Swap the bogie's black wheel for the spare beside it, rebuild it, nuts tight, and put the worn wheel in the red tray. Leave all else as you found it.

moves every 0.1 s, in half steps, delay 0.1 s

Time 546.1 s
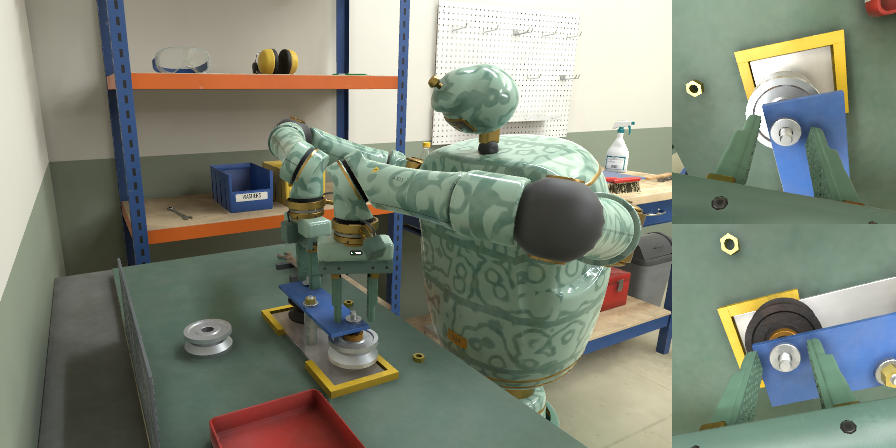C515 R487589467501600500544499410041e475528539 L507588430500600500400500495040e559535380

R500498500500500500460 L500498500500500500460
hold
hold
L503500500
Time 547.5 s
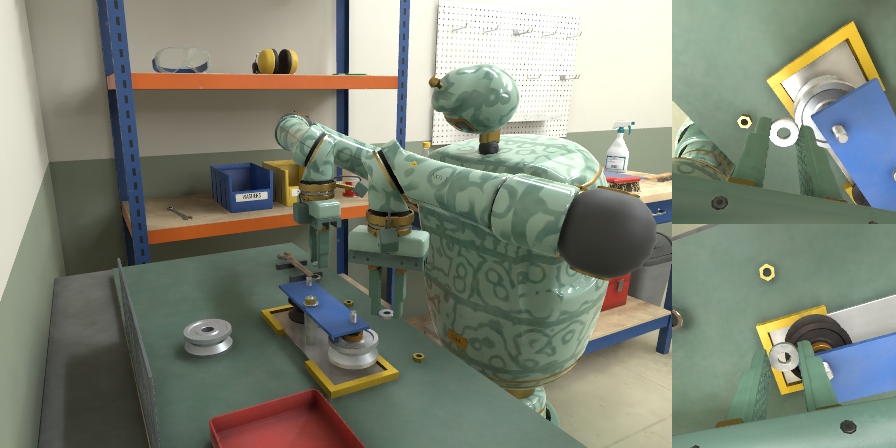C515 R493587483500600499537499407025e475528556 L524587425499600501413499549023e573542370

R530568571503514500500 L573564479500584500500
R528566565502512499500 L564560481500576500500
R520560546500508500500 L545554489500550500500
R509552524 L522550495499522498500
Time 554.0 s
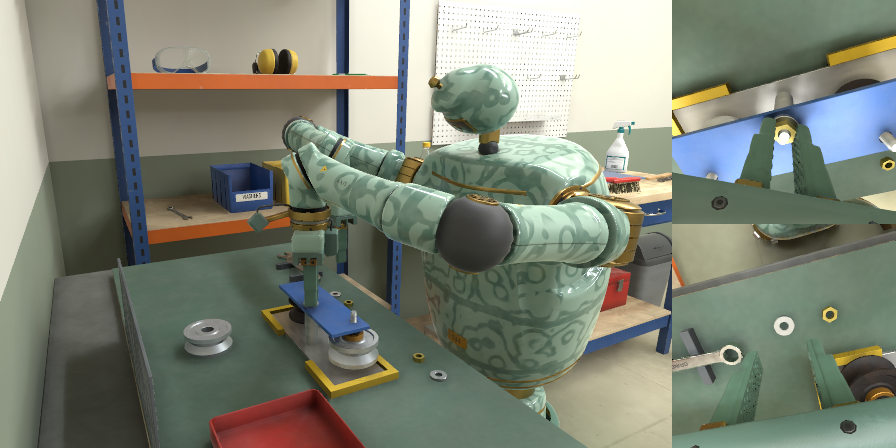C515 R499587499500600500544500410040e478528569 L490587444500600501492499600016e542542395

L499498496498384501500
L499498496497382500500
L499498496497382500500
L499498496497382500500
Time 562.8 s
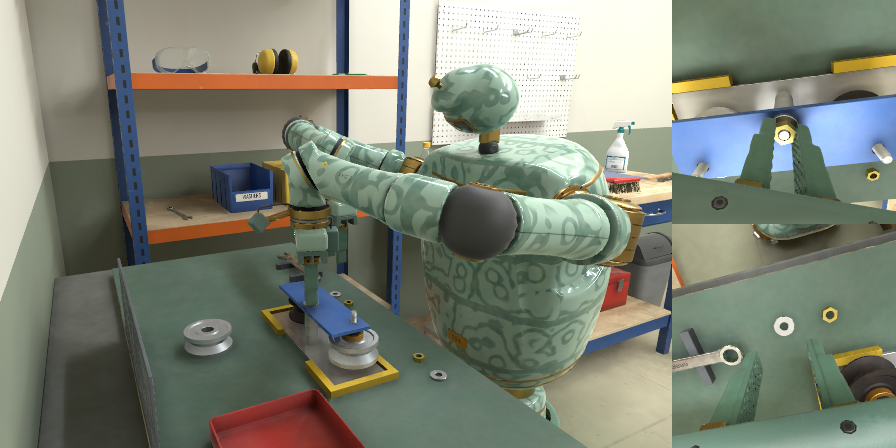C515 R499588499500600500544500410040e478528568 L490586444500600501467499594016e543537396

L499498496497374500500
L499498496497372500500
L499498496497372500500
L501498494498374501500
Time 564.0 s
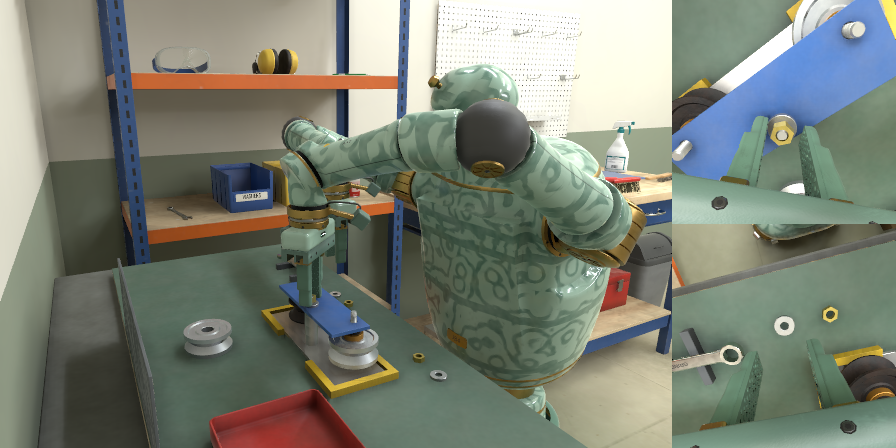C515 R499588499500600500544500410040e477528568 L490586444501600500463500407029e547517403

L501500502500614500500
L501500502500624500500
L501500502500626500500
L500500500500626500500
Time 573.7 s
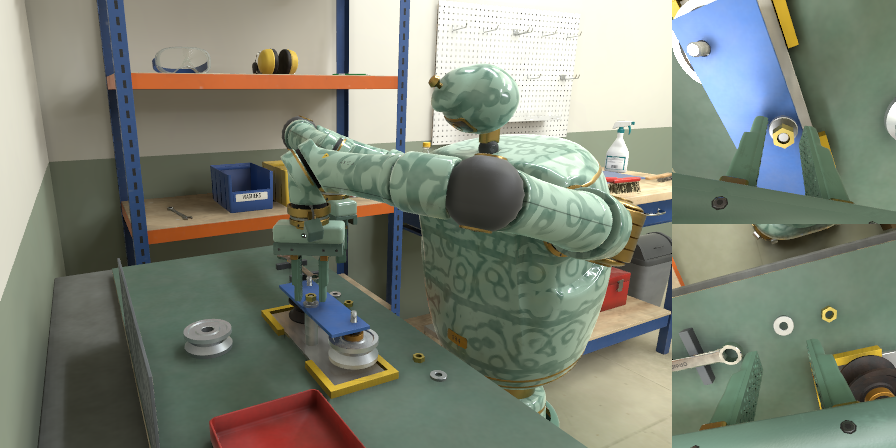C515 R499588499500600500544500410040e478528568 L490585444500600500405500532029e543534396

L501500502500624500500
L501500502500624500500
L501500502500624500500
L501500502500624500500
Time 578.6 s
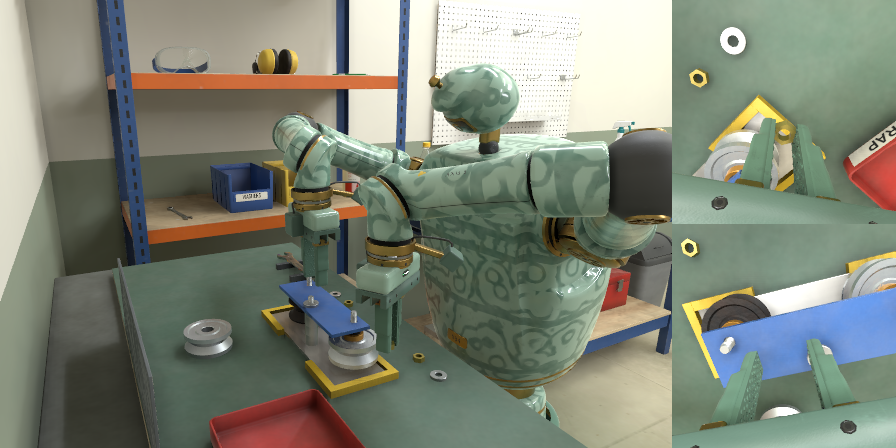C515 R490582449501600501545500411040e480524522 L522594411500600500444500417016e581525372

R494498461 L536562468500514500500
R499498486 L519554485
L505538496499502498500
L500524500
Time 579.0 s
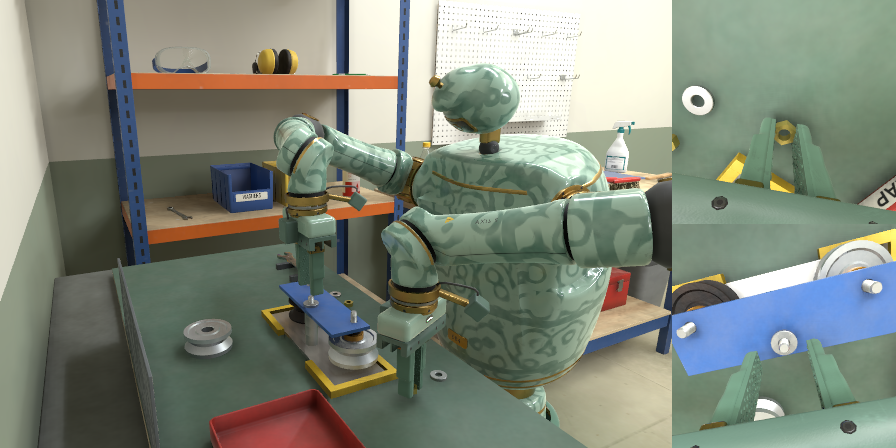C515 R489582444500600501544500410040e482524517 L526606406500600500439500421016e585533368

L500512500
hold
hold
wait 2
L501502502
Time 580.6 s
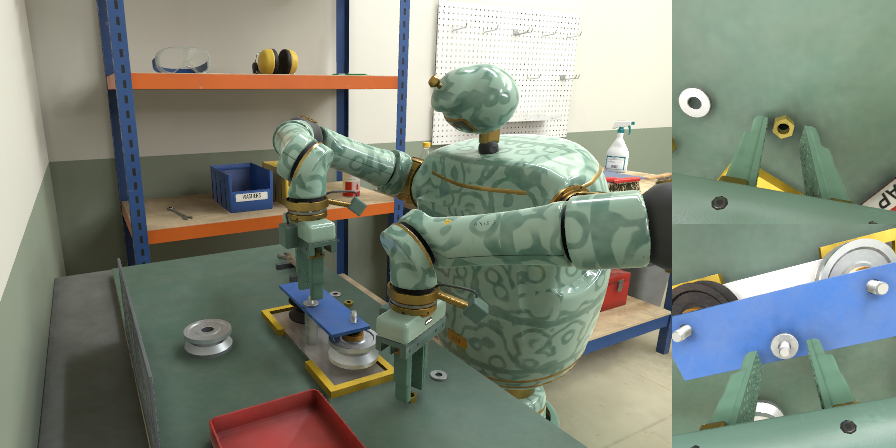C515 R489586444500600500544500410040e482526517 L526601406500600500437500423029e585531368

R501524502 L501430502500528500500
L501432502500528500500
L501450502500522500500
L500474500
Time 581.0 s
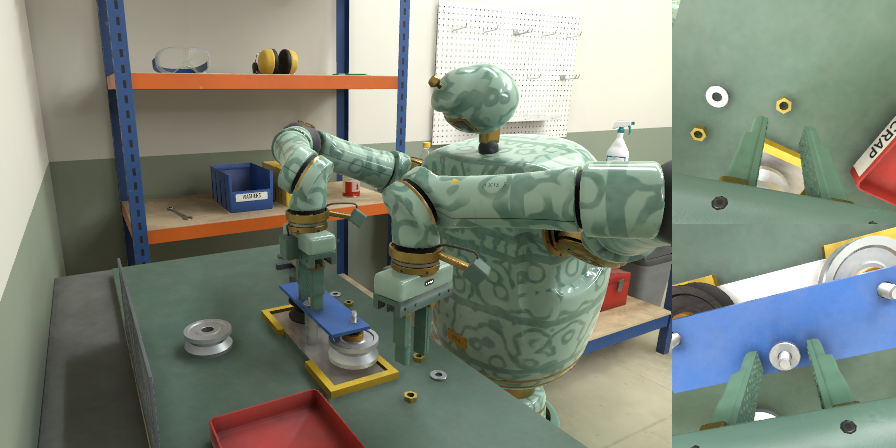C515 R489589444500600500544500410040e481528517 L527588406500600500423500436029e588526369

L500494500
hold
R501498502500500500460 L501500502
hold
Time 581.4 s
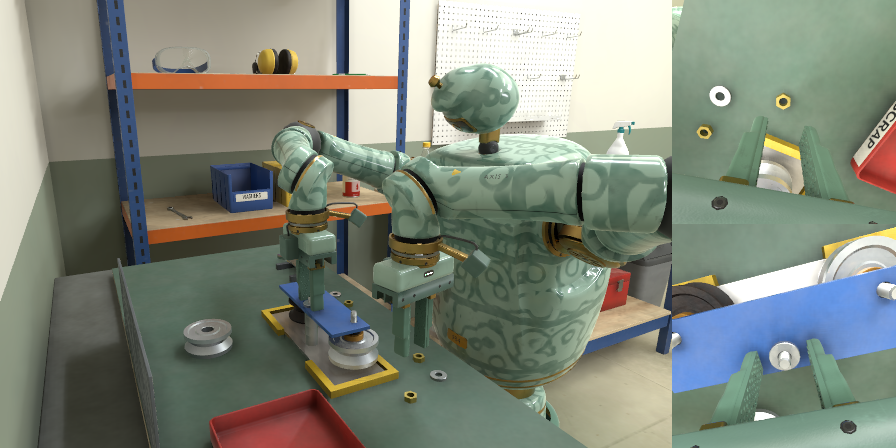C515 R489589444500600500544500410036e481528517 L526588406500600500423500437029e588526369

hold
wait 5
L500498503
hold
hold
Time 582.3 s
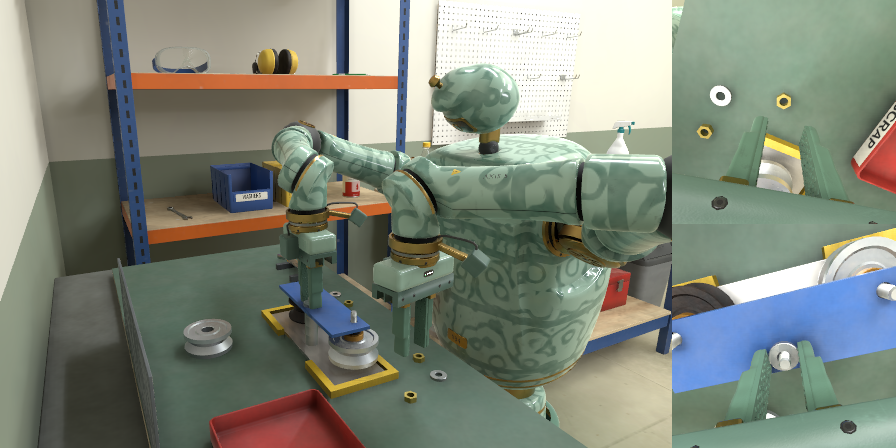C515 R489589444500600500544500410025e481528517 L526587406500600500423500437029e588526369

hold
R501470502 L482488525500504500509e476480515
R501444507 L461476550500510500521
R496446539 L443470572500512500500
R491470574 L435474582500514500513
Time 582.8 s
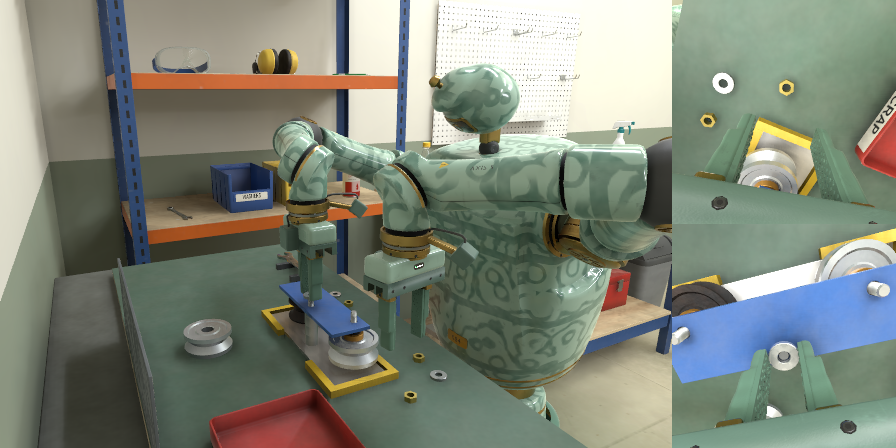C515 R489582445500600500544500410025e481523520 L521584413500600500420500440050e578521375

R487492601 L430482588500514500500
R486504612 L429488590501514502512
R487512617 L429492590501514502500
R487520617500502500500 L430492588501514502509
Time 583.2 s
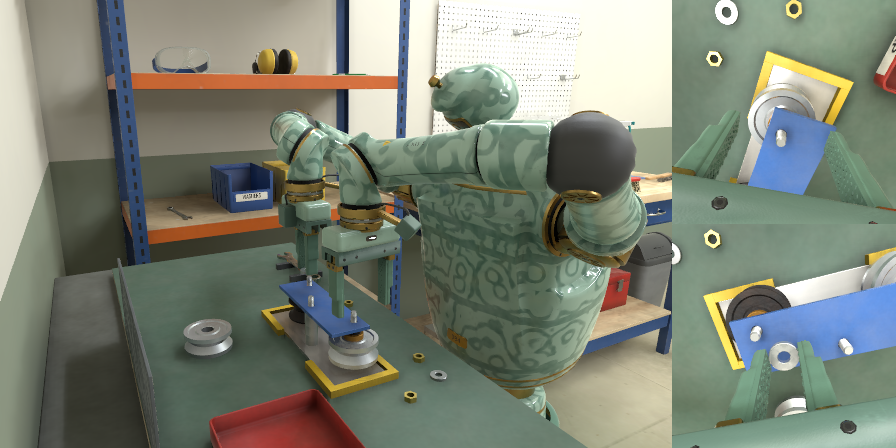C515 R486581466500600500544500410025e477523542 L506581430501600500414500448075e560518388

R488542605 L437494580501512502500
R489566594 L448494566500510503500
R491580580 L471496537
R493580570 L490498513
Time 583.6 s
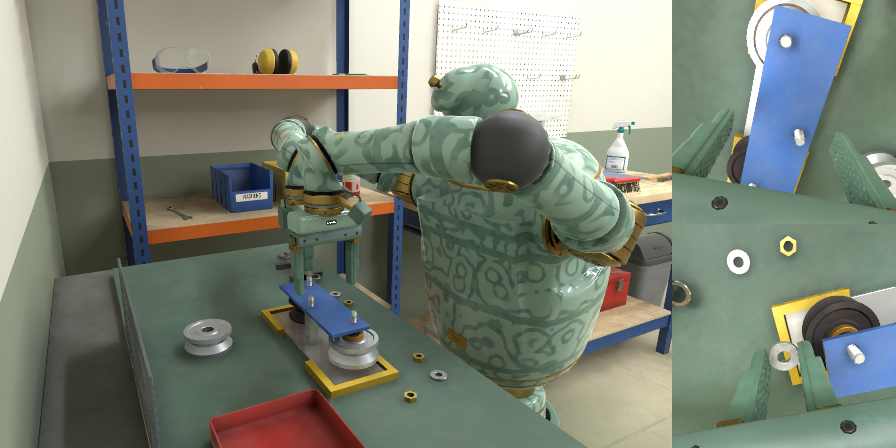C515 R483591487501600499544499410025e475531561 L494580446500600500410500455084e548519400

R495572548
R497564525
R499548508
R501530502
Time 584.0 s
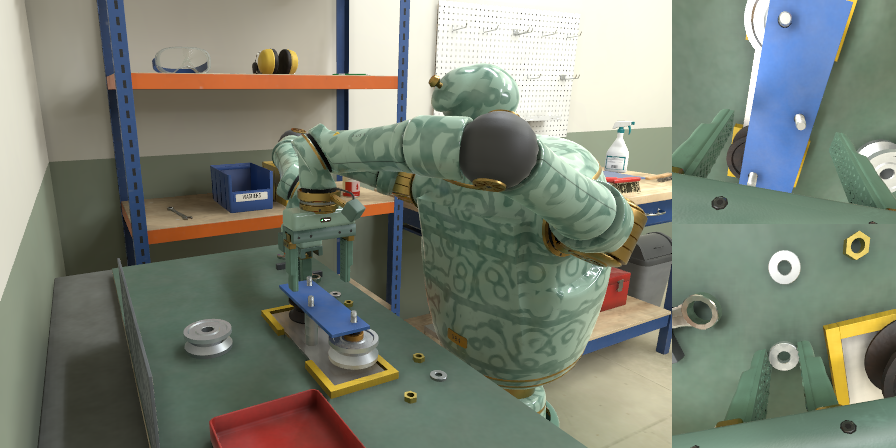C515 R482606495501600500544499410025e474538567 L493580446500600500410500455084e548519400

R503512500
R503504500
hold
hold
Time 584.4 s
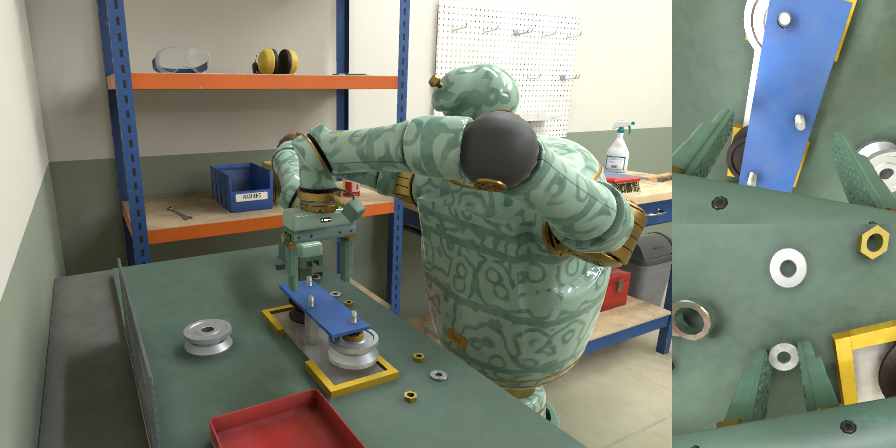C515 R482608495500600500544499410025e474539567 L493580446500600500410500455084e548519400

R500502500500502500515
hold
R500500500500500500500 L500498500
hold
R502486499 L501512502
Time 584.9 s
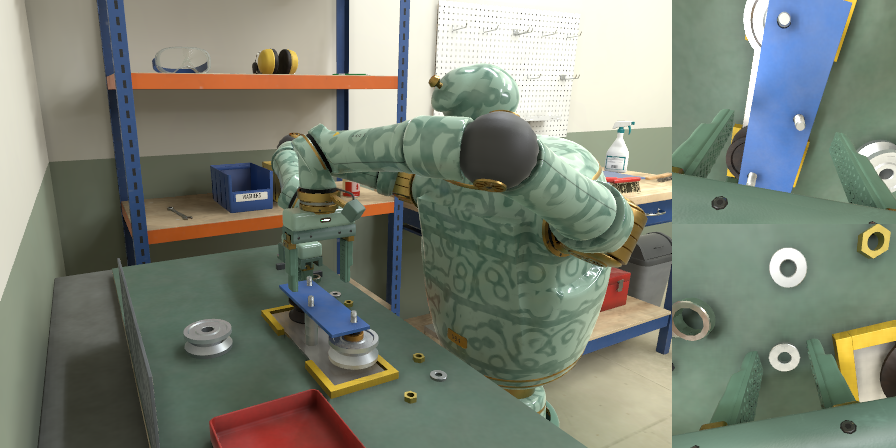C515 R482608495500600500544500410040e474539567 L493580446500600500411500455084e548519400

R502462499 L503534503
R503442500 L503548503
R501430502 L503548503e492520496
R501428502 L501534502
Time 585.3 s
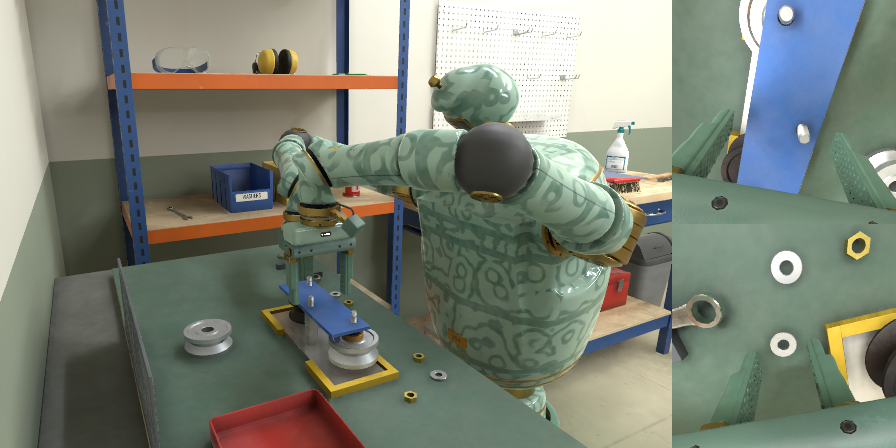C515 R482598495500600500543500410040e476534568 L494588447500600500411500455084e546523399

R501430502 L500516500
R503448500
R503474500 L503498500
hold
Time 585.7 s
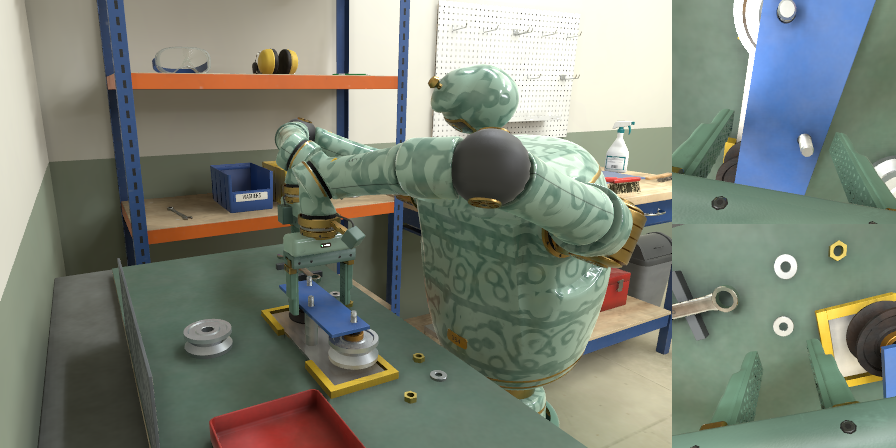C515 R482587495500600500543500410040e477529569 L494590446500600500411500455084e546524399

hold
L500500500500500500460
L500500500500500500460
L501500502500500500460
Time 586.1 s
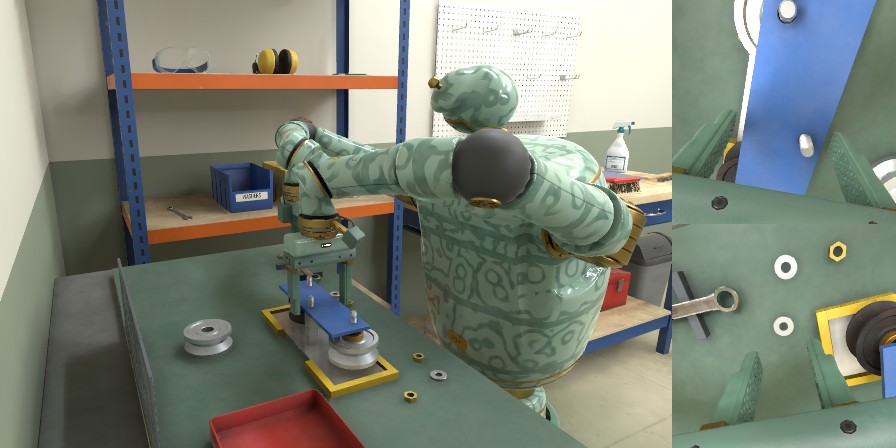C515 R482588495500600500543500410040e477529569 L493590446500600500411500455065e546524399

L501498502500500500490
L501498502500500500490
L501498502500500500490
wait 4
L501486502
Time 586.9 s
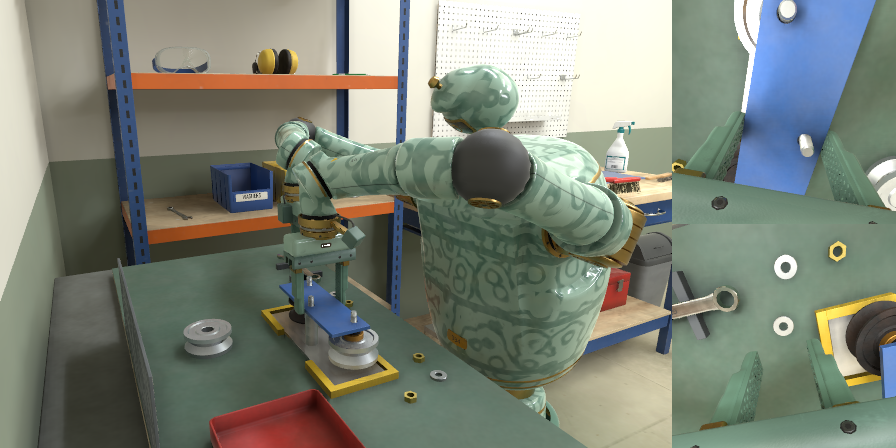C515 R482588495500600500543500410040e477529569 L493590446500600500411500455066e546524399

L501472502
L500460500
L502454499
L503446497
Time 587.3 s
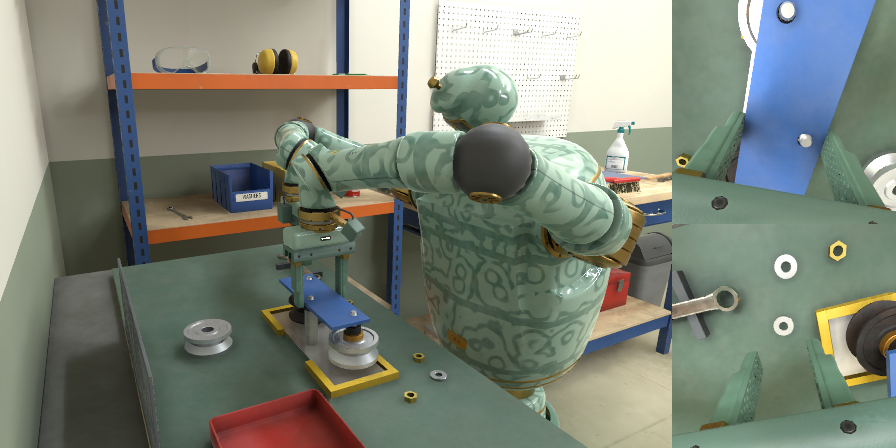C515 R482588495500600500543500410040e477529569 L493586447500600500410500455066e547521399

R502498496 L508442488
R507488468 L521456459
R513478437500502500500 L537476428
R518474408 L549492403
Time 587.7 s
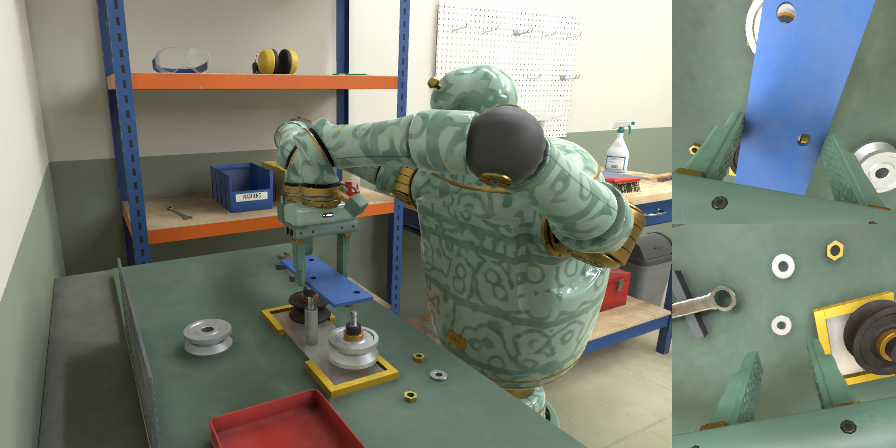C515 R483586492500600500543500410040e476527562 L496576441500600500410500455066e554517394

R522476397500504500500 L554498396
R521484403 L554500396
R518492418500502500500 L554500396e579514438
R512496451 L554500396e581518444
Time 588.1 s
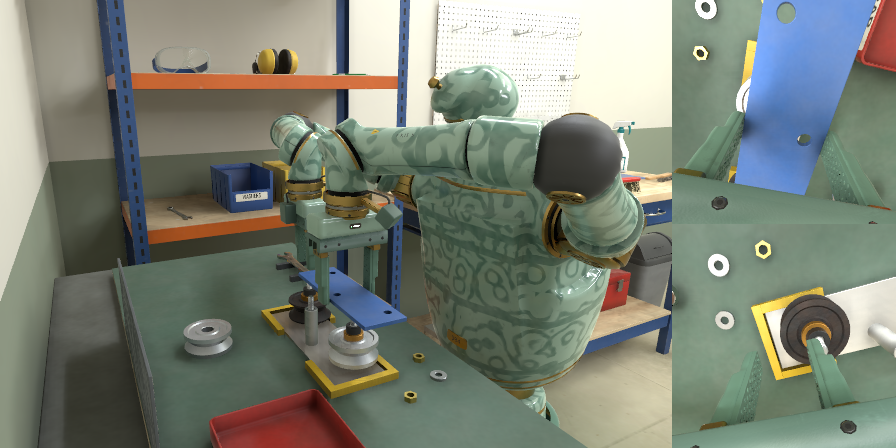C515 R487582471500600500541500409040e476524542 L507577420499600500410500455066e570520379

R506498482 L556500398e580524450
L550500410e572526459
R500498503 L540498426e558516473
L524498454499500498500
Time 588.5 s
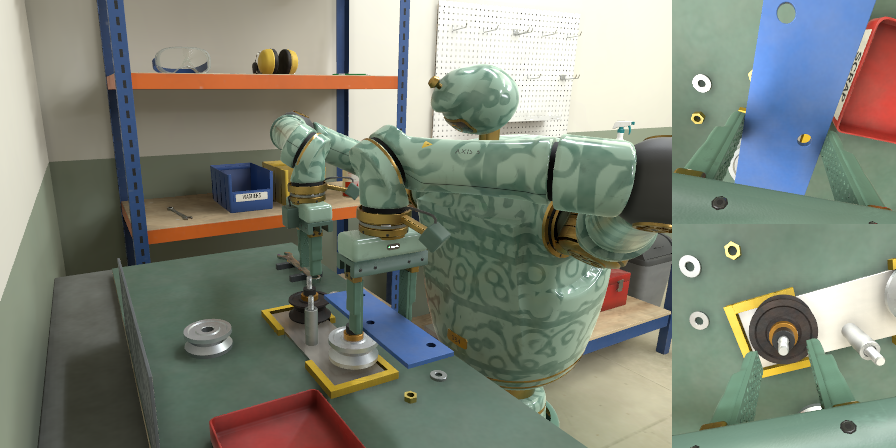C515 R488582467500600500541500409040e476524539 L518578400499600500410500456066e585525370

hold
hold
hold
hold
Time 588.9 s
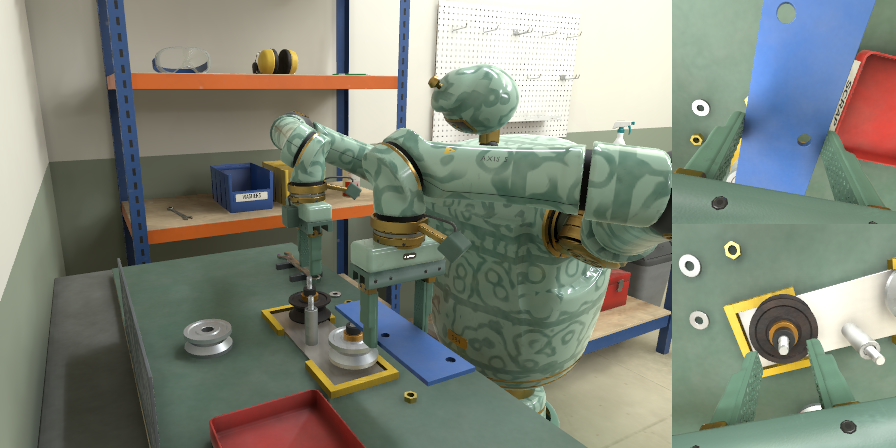C515 R488582467500600500541500409040e476524539 L519578396500600500410500455066e586525370

hold
R500522500
R498544501
R498552501
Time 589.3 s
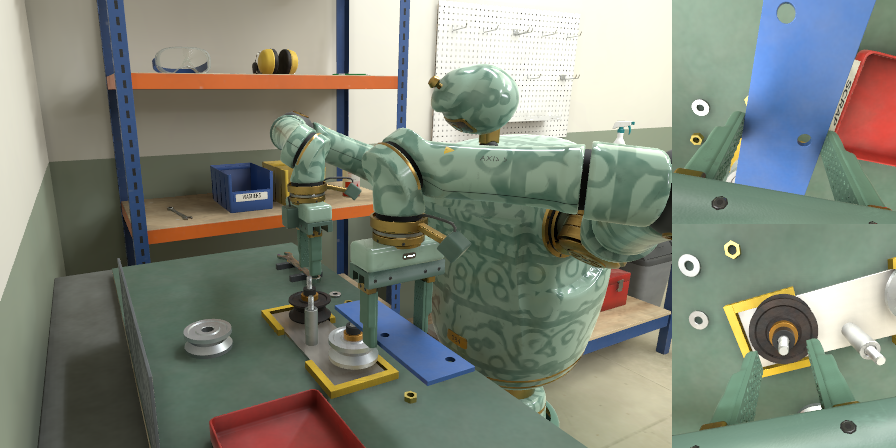C515 R488585467500600500541500409040e475527539 L520578396500600500410500455066e586525370

R498542501
R501524502500502500500
hold
hold
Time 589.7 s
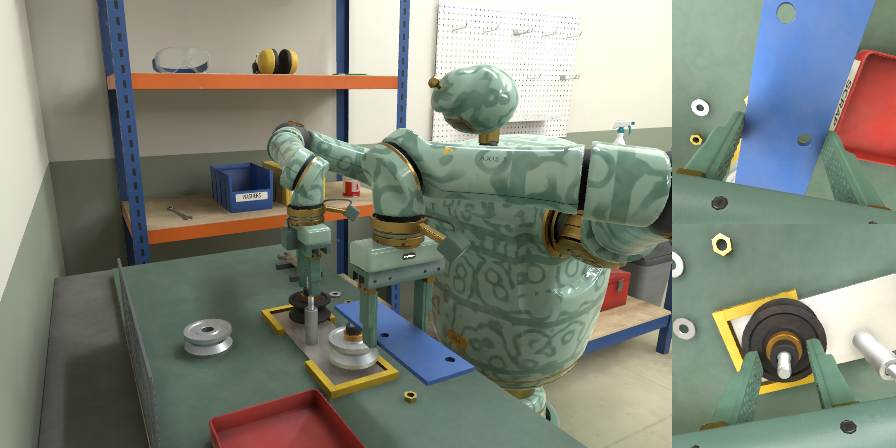C515 R487593467501600500540500409040e474530539 L519578396500600500410500455066e586525370

hold
R501498502498500501460
hold
hold
hold
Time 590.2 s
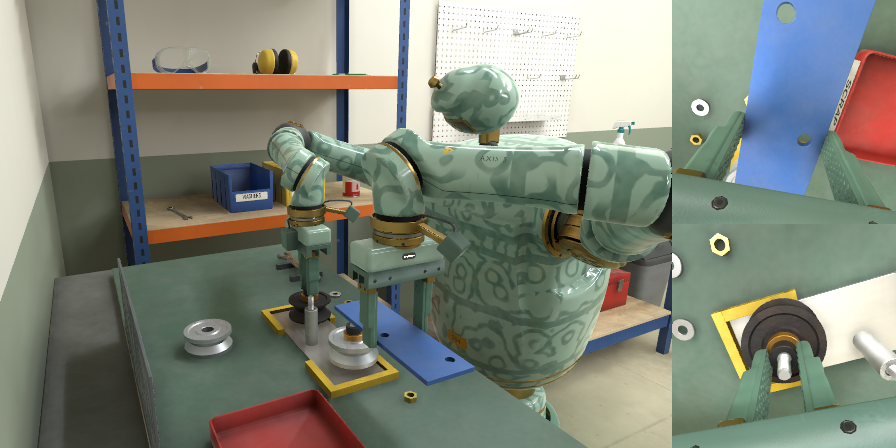C515 R487593467500600500540500409023e474530539 L519578396500600500410500455066e586525370

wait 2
R501470502
R498442501
R487430500
R472444497
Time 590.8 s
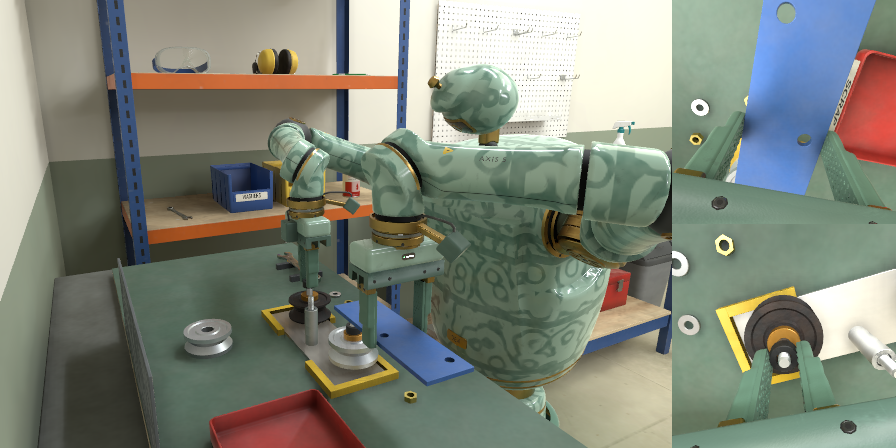C515 R487585467500600500540500408023e476525540 L519578396500600500410500455066e586525370

R440484493
R414526490
R404554490
R406566489
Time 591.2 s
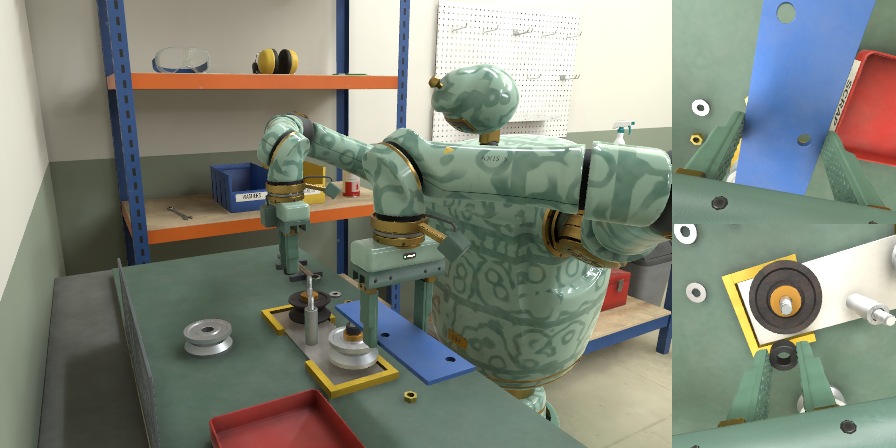C515 R473584465501600500540500408023e475527538 L519578396500600500410500455066e586525370

R409570489498500501500
R416570492
R438566494
R465560498
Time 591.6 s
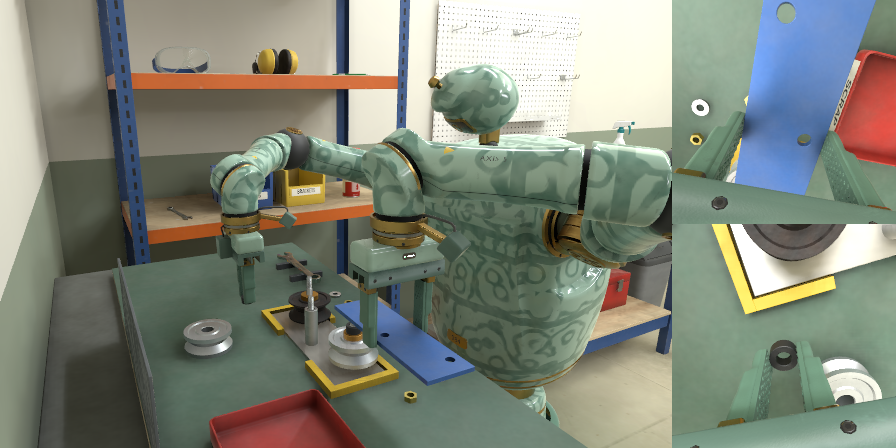C515 R455599463501600501540500408023e473536533 L519578396500600500410500455066e586525370

R486546499
R496530501
R501512502
hold
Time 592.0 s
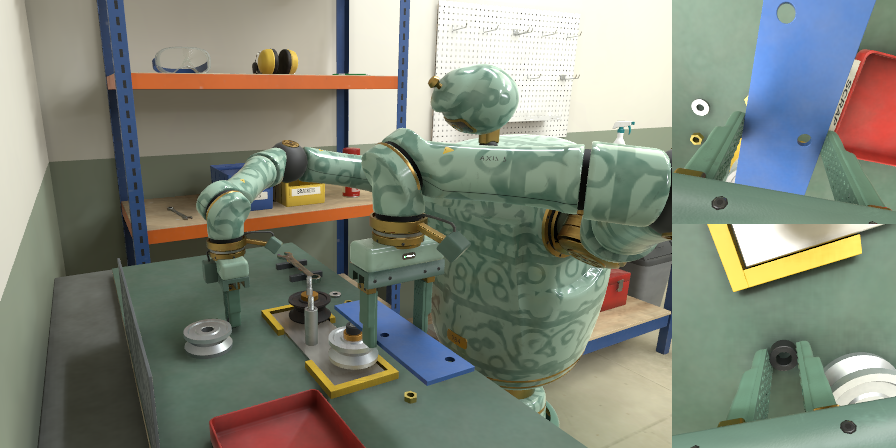C515 R452607463500600500541500409023e473540532 L519578396500600500410500455066e586525370

hold
R501500502
R501500502500500500517
hold
hold
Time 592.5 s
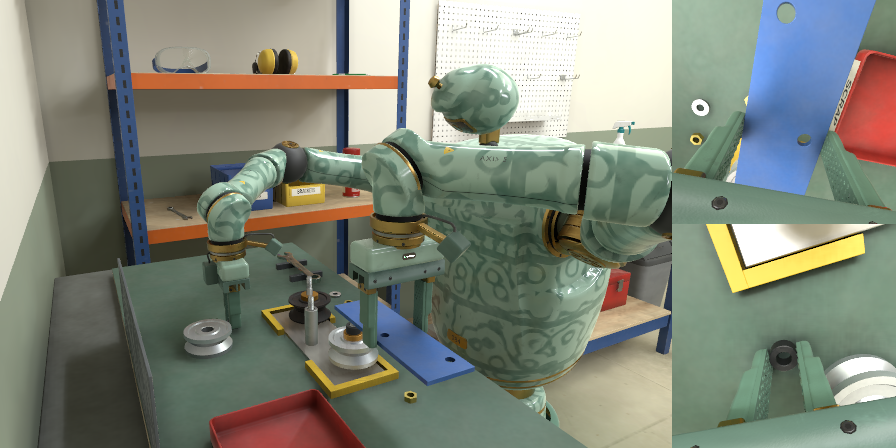C515 R452607463500600500541500409040e473540532 L519578396500600500410500455066e586525370

hold
R503494500
R503472500
R503448500
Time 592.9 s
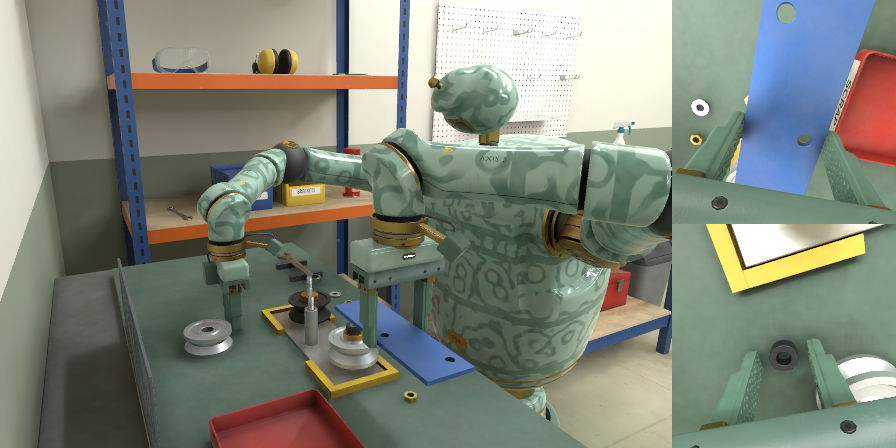C515 R452606463500600500540500409040e473539532 L519578396500600500410500455066e586525370

R506434501
R513430503500502500514
R533432506500508500500
R556434508500518500530
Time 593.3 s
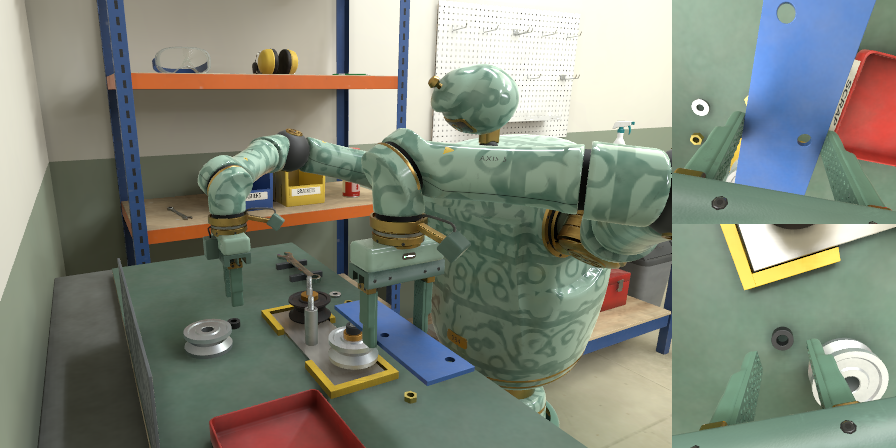C515 R455592463500600500538500408054e474532534 L519578396500600500410500455066e586525370

R579444511500526500500
R590454512502528499515
R598470513502528499500
R599484514502528499511
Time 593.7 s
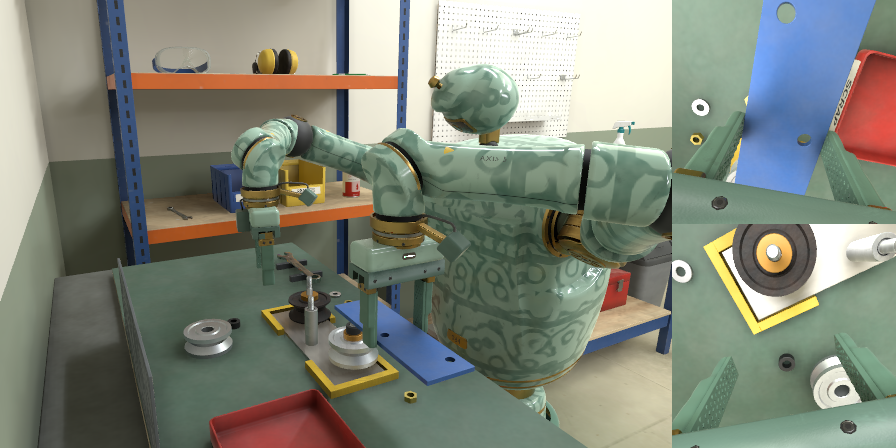C515 R472583465500600500520500402085e476525538 L519578396500600500410500455066e586525370

R591494513502526499500
R574498512502520499500
R543498506502512499500
R517498502
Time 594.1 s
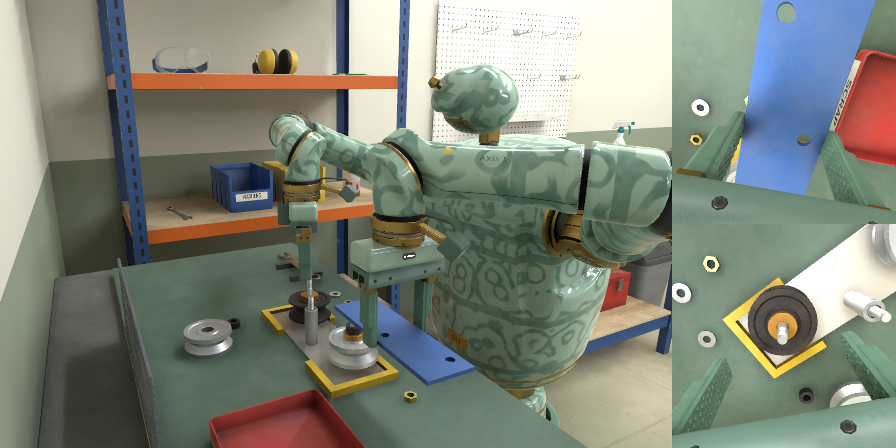C515 R487582467500600500506500400096e476524540 L519578396500600500410500455066e586525370

hold
hold
R501528502
R501556502
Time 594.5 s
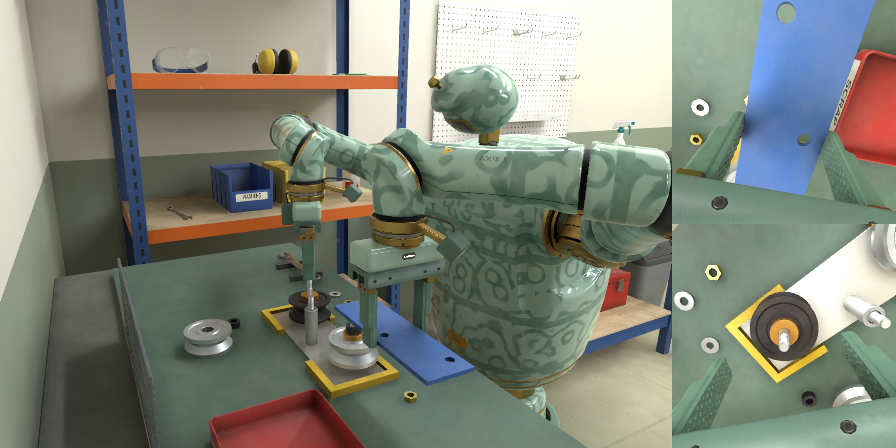C515 R487584467500600500505500400096e476525539 L520578396500600500410500455066e586525370

R501574502
R501574502
R501570502
R501562502
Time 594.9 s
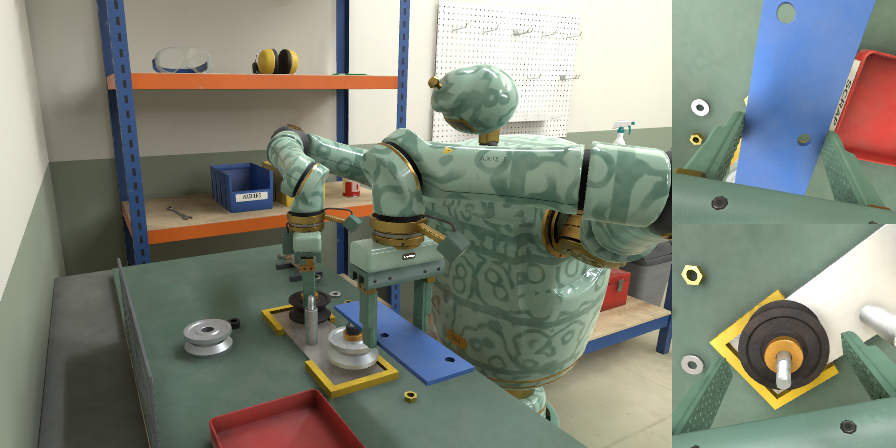C515 R487599467500600500506500400096e473534538 L519578396500600500410500455066e586525370

R501538502
R501514502
hold
R503498500500500500460
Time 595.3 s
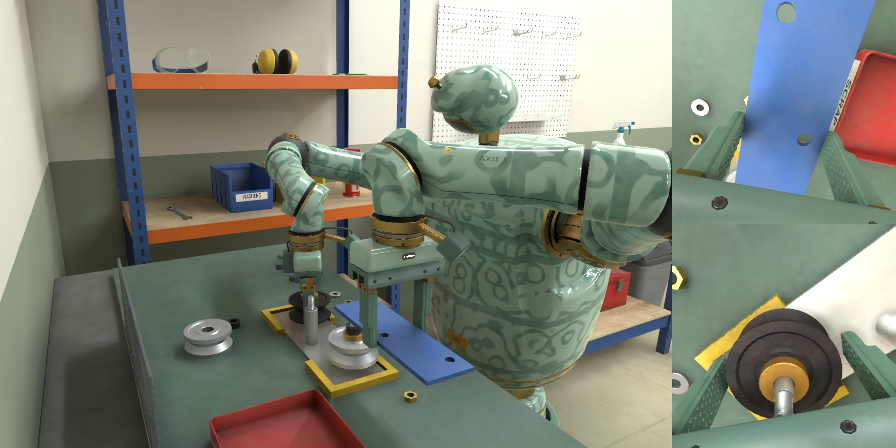C515 R487604467500600500506500400096e472536538 L519578396500600500410500455066e586525370

R501498502500500500460
R501498502500500500460
R501498502500500500490
R501498502500500500490
R501498502500500500490
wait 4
R501470502
R501442502
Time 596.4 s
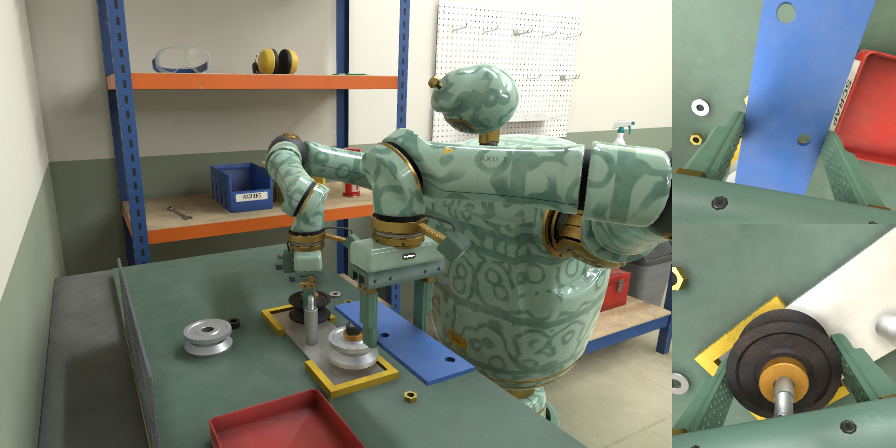C515 R487604467501600500506500400080e473536538 L519578396500600500410500455066e586525370

R502420499498500501500
R503412500
R504412502
R510420500500498500500
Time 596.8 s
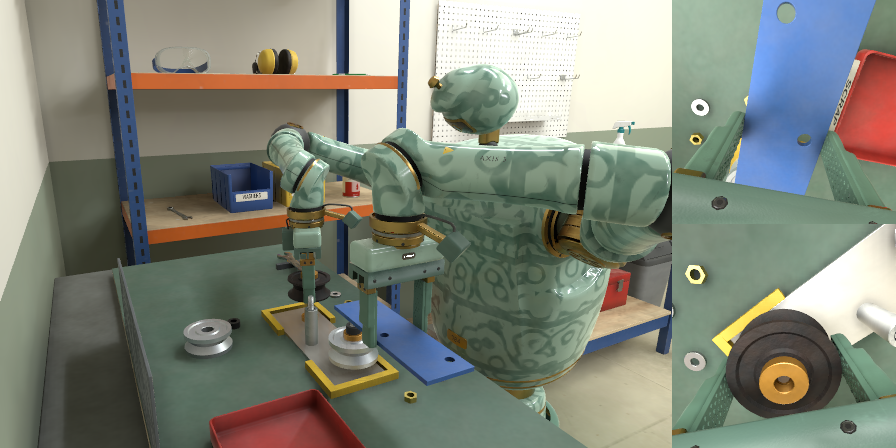C515 R487589467500600500506500400080e475527539 L519578396500600500410500455066e586525370

R533442493500490500500
R562466488498480501500
R587498483500474500500
R597520480500470500500
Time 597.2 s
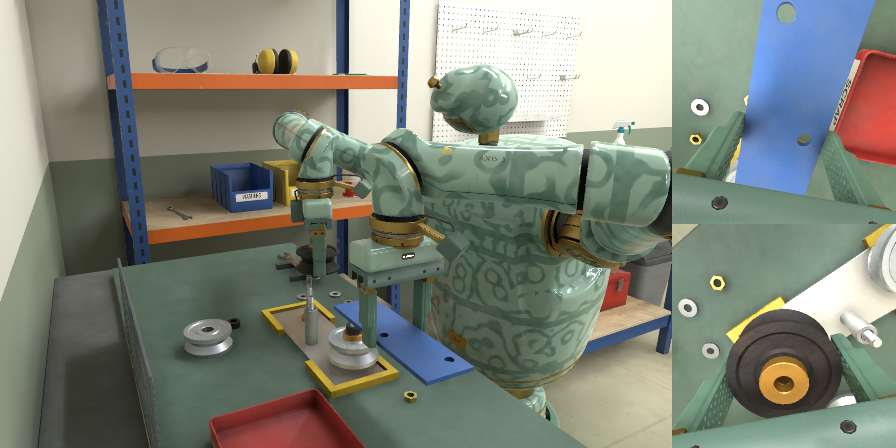C515 R496580465500600500515500401080e478522535 L519578396500600500410500455066e586525370

R594542480500468500500
R589552482500468500500
R575554485500472500500
R561548489499476498500
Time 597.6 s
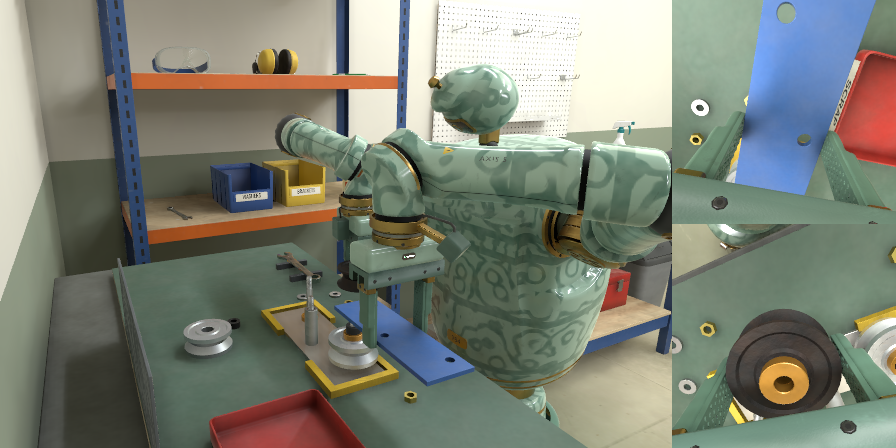C515 R515590461500600500537500407080e479527523 L519578396500600500410500455066e586525370

R536548494499486498500
R514550499
R501548502
R500540503
